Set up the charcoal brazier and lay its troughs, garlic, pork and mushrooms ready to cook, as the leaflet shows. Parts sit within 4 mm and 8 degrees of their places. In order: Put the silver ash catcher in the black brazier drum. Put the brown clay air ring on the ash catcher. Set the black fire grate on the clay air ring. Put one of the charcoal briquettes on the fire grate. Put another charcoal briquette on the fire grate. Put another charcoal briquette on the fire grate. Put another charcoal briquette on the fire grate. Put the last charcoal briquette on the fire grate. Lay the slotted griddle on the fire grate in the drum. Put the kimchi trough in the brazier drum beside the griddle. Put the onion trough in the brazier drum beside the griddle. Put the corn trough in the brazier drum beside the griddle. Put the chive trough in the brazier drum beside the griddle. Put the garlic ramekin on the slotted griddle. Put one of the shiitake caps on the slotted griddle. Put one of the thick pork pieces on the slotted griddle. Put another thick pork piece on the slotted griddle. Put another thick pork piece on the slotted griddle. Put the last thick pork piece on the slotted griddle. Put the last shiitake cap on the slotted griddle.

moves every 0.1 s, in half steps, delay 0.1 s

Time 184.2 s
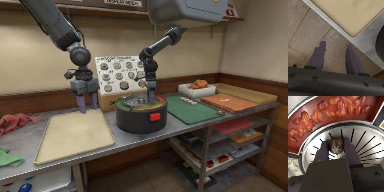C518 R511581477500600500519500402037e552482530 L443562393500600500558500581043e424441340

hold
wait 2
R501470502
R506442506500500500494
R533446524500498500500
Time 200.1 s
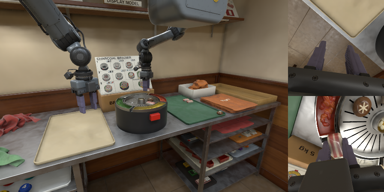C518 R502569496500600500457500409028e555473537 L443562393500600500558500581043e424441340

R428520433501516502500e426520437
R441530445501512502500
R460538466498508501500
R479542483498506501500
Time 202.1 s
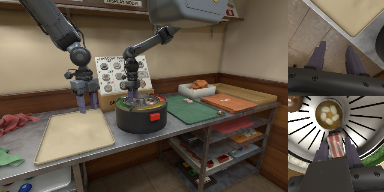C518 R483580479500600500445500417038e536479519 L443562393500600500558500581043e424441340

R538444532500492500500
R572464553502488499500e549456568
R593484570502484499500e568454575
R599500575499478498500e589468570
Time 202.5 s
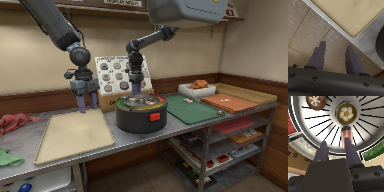C518 R493569487500600501451500413038e547471533 L443562393500600500558500581043e424441340

R602510576499476498500
R602512576500474500500e612488552
R602516576500472500500
R602518576499472498500
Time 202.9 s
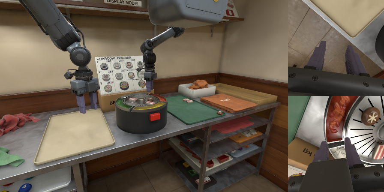C518 R516571504500600500468500405038e571467545 L443562393500600500558500581043e425441340

R599520575500472500500
R599522575500470500500
R602522576500468500500
R599522575500468500500
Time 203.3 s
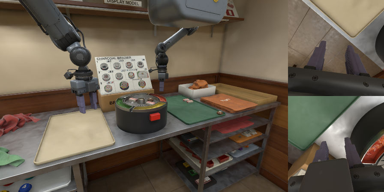C518 R536575519500600500487500401038e589463548 L443562393500600500558500581043e424441340

R601524574500470500500
R598526574500470500500
R599528575500470500500e585492479
R599530575500472500500e575498476
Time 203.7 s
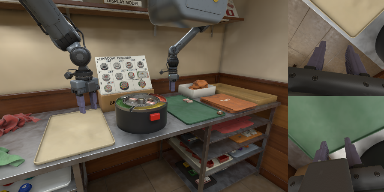C518 R560582538500600500514500401038e614458546 L443562393500600500558500581043e424441340

R600534573500474500500
R593536570500476500500
R583536562500482500500e530510484
R569536552500486500500e520518487
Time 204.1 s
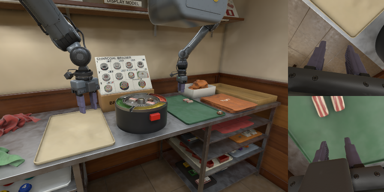C518 R579588552500600500531500405038e622458543 L443562393500600500558500581043e424441340

R553538539500488500500e503518493
R536536529501492502500
R520530515500496500500
R509520506500498500500
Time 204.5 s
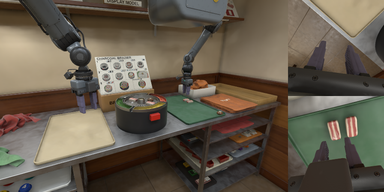C518 R593597562500600500539500408038e623463541 L443562393500600500558500581043e424441340

R502510503
hold
hold
hold
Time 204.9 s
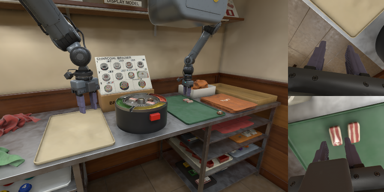C518 R593599562500600500540500408038e623464541 L443562393500600500558500581043e424441340

hold
R499532498502498499500
R499562498
R498560497500498500500
R501538502
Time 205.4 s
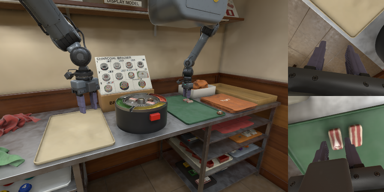C518 R593608562500600500541500409038e617471540 L443562393500600500558500581043e424441340

R501518502
R500506500
hold
R500500500500500500487
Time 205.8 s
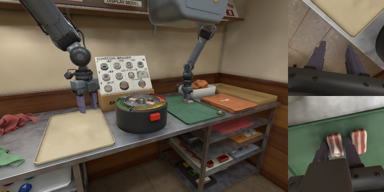C518 R593612562500600500541500409038e615473540 L443562393500600500558500581043e424441340

hold
hold
hold
hold
hold
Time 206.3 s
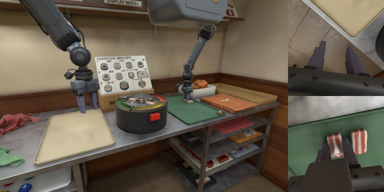C518 R593612562500600500541500409028e615473540 L443562393500600500558500581043e424441340

hold
R500498500500500500495
hold
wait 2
R493462493500496500500
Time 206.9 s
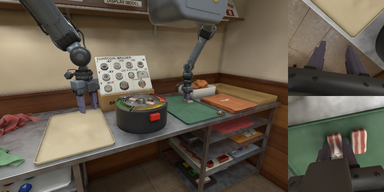C518 R593611562500600500541500409028e616473540 L443562393500600500558500581043e424441340

R483424482500490500500
R468410466500486500500
R448414441500484500500
R432424425499480498500
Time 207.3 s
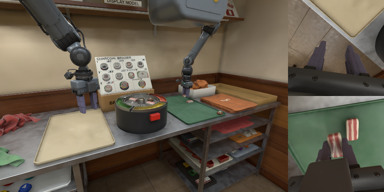C518 R589598558500600501547501412028e623463541 L443562393500600500558500581043e424441340

R428436418497478499500
R423446415498476501500e480484513
R421454411500474500500
R418462411499472498500
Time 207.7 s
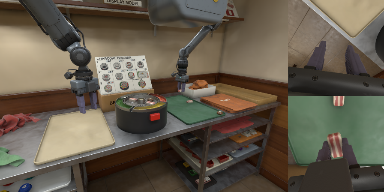C518 R574583540500600500561501420028e623457542 L443562393500600500558500581043e424441340

R417468409499472498500
R417470409500472500500
R418474408500472500500
R417478406500472500500e387524511
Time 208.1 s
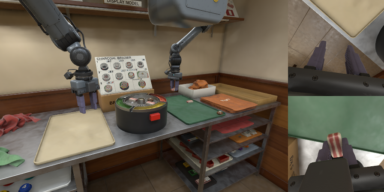C518 R555575520500600501576500435028e608460547 L443562393500600500558500581043e424441340

R416480407500470500500e374522503
R417480409499470498500e368522490
R417482406497472499500e368524476
R414486406500474500500
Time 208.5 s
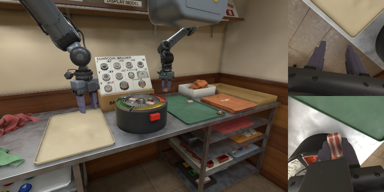C518 R537571500500600500589500454028e581465547 L443562393500600500558500581043e424441340

R416490407500474500500
R414492406500474500500
R417496406500476500500
R417502406500478500500
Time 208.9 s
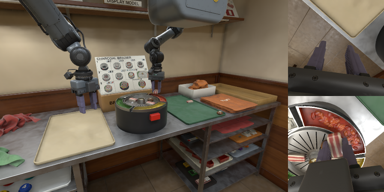C518 R518568479500600500596500473028e553470537 L443562393500600500558500581043e424441340

R421510411500480500500
R431522423498484501500
R443532437498488501500
R462540458501492502500
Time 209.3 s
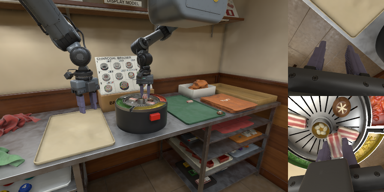C518 R499572458501600500599499489028e531476516 L443562393500600500558500581043e424441340

R479542476501494502500
R492536491
R497524499498498501500
R501512502
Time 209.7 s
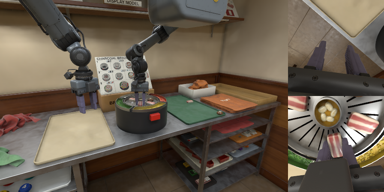C518 R495580453500600500600500493028e529479510 L443562393500600500558500581043e424441340

hold
R500500500
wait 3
R500500500500500500510
hold
hold
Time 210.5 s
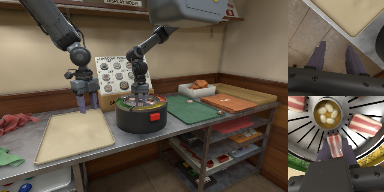C518 R495581453500600500600500493028e529480510 L443562393500600500558500581043e424441340

hold
hold
hold
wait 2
R504462502500502500500
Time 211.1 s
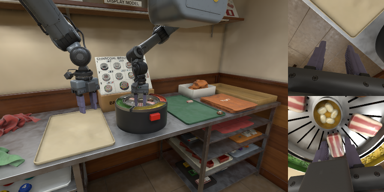C518 R495581453500600500600500493038e529480510 L443562393500600500558500581043e424441340

R512428511500506500500
R532424536502512499500e508446550
R558436557502516499500e525440570
R577460574500518500500
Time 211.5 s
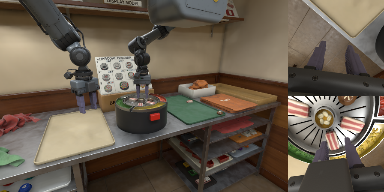C518 R500567458499600500599501487038e530473517 L443562393500600500558500581043e424441340

R585486580499522498500
R589504582501524497500
R588516583502524499500
R587524581500526500500e622506560
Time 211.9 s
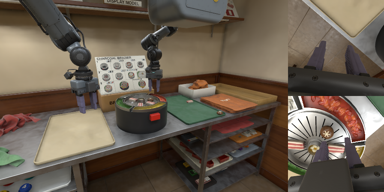C518 R521565478500600501595500468038e552467538 L443562393500600500558500581043e424441340

R585526580500528500500e633506550
R585530580500528500500e632498538
R583534579500528500500e630490528
R583538579500528500500e627488516
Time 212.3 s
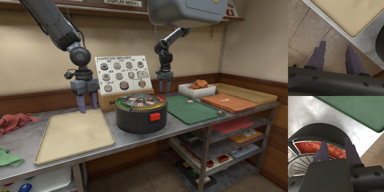C518 R537571494500600500587500451038e574467546 L443562393500600500558500581043e424441340

R582538578500528500500
R583538577500530500500
R583538577500530500500
R583540579500528500500
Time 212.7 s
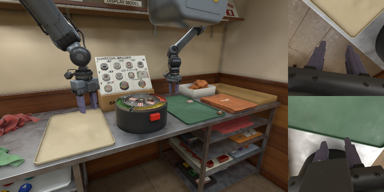C518 R558580513500600500572500431038e607463546 L443562393500600500558500581043e425441340

R580538579500526500500
R582538578500524500500
R582538578500524500500
R580538576500522500500
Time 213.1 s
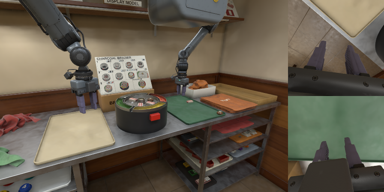C518 R574588528501600500559500419038e620461543 L443562393500600500558500581043e425441340

R577536574501520502500
R568532565501516502500
R559526555500512500500
R545520545500510500500
